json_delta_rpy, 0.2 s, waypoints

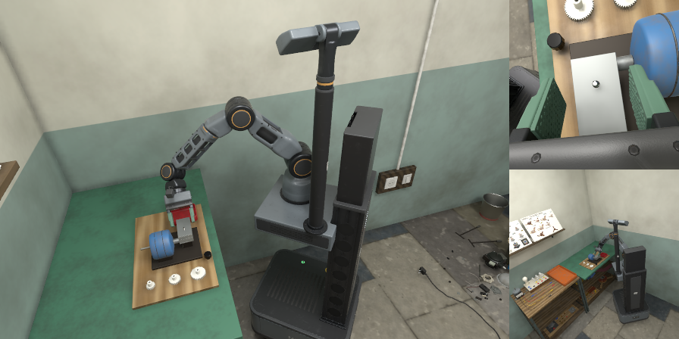R 378 375 122, -47 55 -69, 76 65 0, 64. Base. Camera -269 1034 931, 38 -74 -56, -91 -42 -6

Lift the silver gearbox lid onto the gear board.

{"arm": {"position": {"x": -0.3, "y": 0.1, "z": -19.6}, "rotation": {"roll": 0.0, "pitch": -0.6, "yaw": 0.5}}}
